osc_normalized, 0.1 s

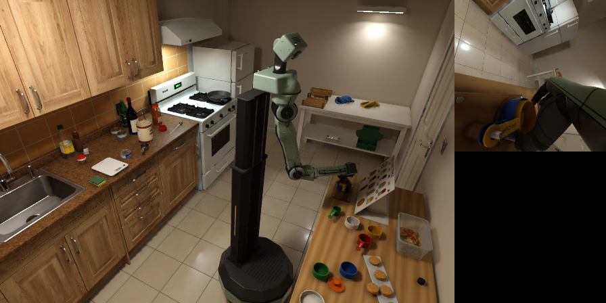R 360 473 930, 29 44 -85, -84 55 0, 52, tips 19 6 149, 19 101 150, 8 54 76, -13 51 68. Base. Camera 721 -1224 2085, -55 66 -52, 76 65 1

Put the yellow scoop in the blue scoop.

[0.000, 0.000, -0.007, 0.000, 0.000, 0.000, 0.36, 0.000, -0.050, 0.000, -0.002, 0.041, 0.004, 0.000, 0.000, 0.000, 0.000, 0.000, 0.000, 0.000, 0.000, 0.000]
